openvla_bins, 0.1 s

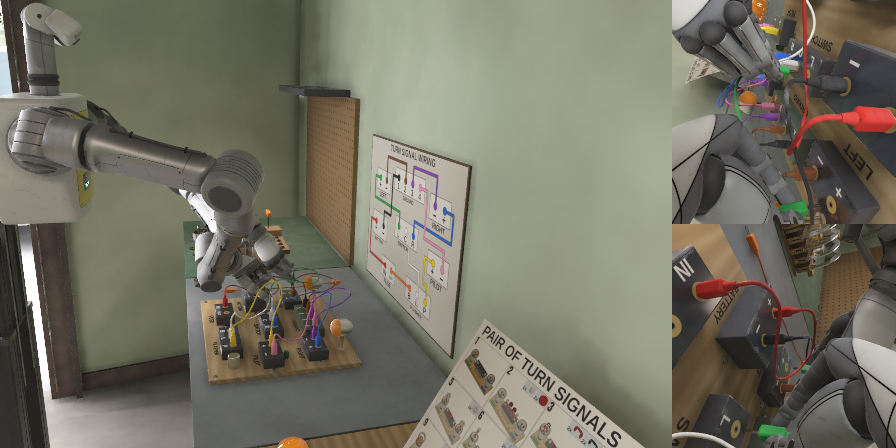R -186 199 1472, 65 74 19, 2 -27 96, 1, tips 16 37 134, 17 60 135, 7 49 67, -12 46 60. L -138 162 1610, 62 68 40, -30 -26 92, 1, tips 17 -38 134, 17 -62 135, 7 -49 67, -12 -47 60. Base. Camera 680, 3 -96 -27

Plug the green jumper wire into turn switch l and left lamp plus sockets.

128 129 128 129 128 128 0 127 127 129 127 129 129 128 128 128 128 128 128 128 129 128 128 128 128 1 129 128 128 128 128 128 128 128 128 128 128 128 128 128 128
